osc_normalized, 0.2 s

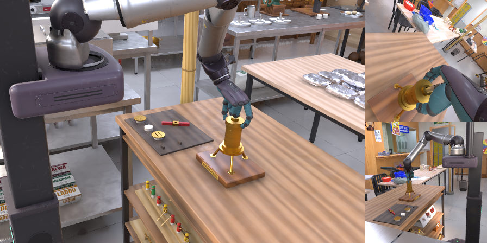R 556 -13 190, 1 0 -100, 38 -93 0, 56, tips 14 10 124, 24 81 126, 6 81 125, -10 43 56, -22 42 51. Base. Camera -172 -894 750, 46 77 -45, 87 -49 5

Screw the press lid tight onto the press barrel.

[0.005, -0.006, -0.002, -0.007, 0.007, -0.620, 0.13, 0.000, 0.000, 0.000, 0.000, 0.000, 0.000, 0.000, 0.000, 0.000, 0.000, 0.000, 0.000, 0.000, 0.000, 0.000, 0.000, 0.000, 0.000]
